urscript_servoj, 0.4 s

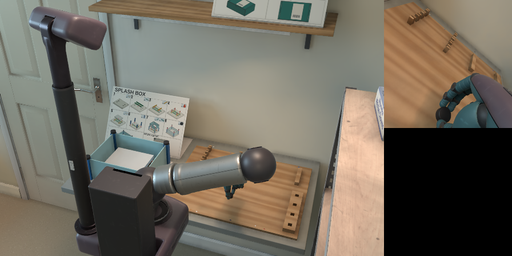R joints 83 68 57 123 -136 27 73, 443 -163 85, 0 0 -100, 100 -2 0, 19, tips 15 29 124, 24 62 125, 7 64 125, -10 43 56, -22 42 51. Torso joints 787. Base. Camera -816 -474 1202, 80 30 -53, 35 -94 -1
servoj([1.4465, 1.1832, 0.9870, 2.1533, -2.3751, 0.4670, 1.2795])
rq_move(205)
set_thumb([0.015, 0.029, 0.124])
set_index([0.024, 0.062, 0.125])
set_middle([0.007, 0.064, 0.125])
set_ring([-0.010, 0.043, 0.056])
set_little([-0.022, 0.042, 0.051])
set_torso([0.787])
set_base([0.000, 0.000, 0.0000])

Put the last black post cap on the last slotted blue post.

servoj([1.2429, 1.2330, 1.1696, 2.3743, -2.3795, 0.8755, 1.5325])
rq_move(244)
set_thumb([0.017, 0.040, 0.121])
set_index([0.023, 0.056, 0.124])
set_middle([0.006, 0.058, 0.123])
set_ring([-0.010, 0.043, 0.055])
set_little([-0.021, 0.042, 0.051])
set_torso([0.788])
